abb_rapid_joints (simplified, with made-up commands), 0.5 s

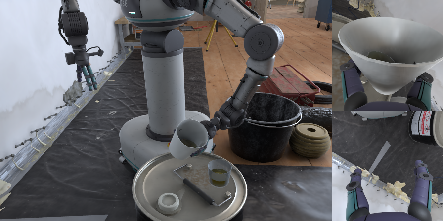R joints 118 -9 40 95 -53 -40 -17, 327 10 555, -1 0 -100, 1 100 0, 83, tips 0 -50 96, 8 49 97, -8 49 97. L joints 151 119 -50 88 -109 62 105, 190 304 420, 96 -15 -25, 2 -82 57, 68, tips 0 43 96, 8 -37 97, -8 -36 97. Torso joints 15. Camera 616 758 822, -56 -71 -43, -77 64 -4
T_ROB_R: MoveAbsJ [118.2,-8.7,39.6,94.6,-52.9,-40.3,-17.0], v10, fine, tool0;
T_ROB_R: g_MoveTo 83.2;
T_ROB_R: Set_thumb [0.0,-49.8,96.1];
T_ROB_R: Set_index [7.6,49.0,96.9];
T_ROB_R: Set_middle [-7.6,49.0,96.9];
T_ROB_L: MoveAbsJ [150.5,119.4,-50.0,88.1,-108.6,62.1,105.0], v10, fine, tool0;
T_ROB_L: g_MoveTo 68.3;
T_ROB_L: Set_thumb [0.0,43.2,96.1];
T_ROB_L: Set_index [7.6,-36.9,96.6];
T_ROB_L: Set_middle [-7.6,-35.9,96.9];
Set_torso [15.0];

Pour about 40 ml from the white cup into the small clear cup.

T_ROB_L: MoveAbsJ [154.5,125.7,-46.1,90.6,-103.8,54.7,77.0], v100, fine, tool0;
T_ROB_L: g_MoveTo 53.3;
T_ROB_L: Set_thumb [0.0,27.8,97.6];
T_ROB_L: Set_index [7.6,-22.1,96.5];
T_ROB_L: Set_middle [-7.6,-20.6,96.5];
